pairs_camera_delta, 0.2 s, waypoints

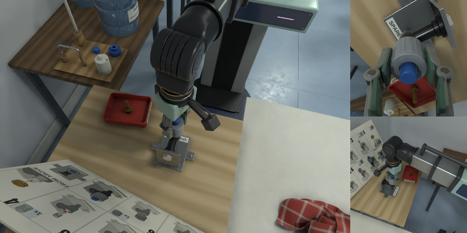R 0 21 580, -2 54 84, -67 62 -41, 41. Camera 617, 2 -54 -84

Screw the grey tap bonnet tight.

position x=+0 y=+0 z=+1 rotation rx=-0.5 ry=+17.1 rz=+27.0 grip=-39
